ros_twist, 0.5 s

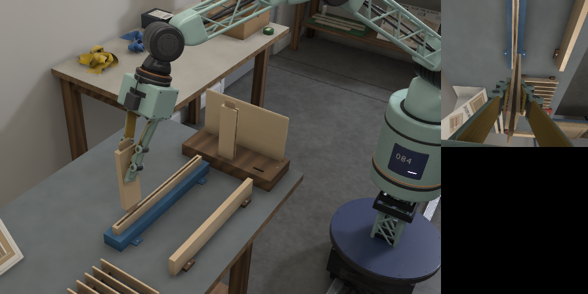R 1030 -540 228, 41 -4 -91, 10 100 0, 17. Base. Camera 1771 169 1037, -70 -41 -58, -54 84 5

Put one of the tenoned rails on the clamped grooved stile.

twist: {linear: {x: 0.041, y: -0.016, z: -0.027}, angular: {x: 0.00, y: 0.00, z: 0.15}}
gripper: {position: 0.000}
cmd_vel: {linear: {x: 0.000, y: 0.000}, angular: {z: 0.000}}
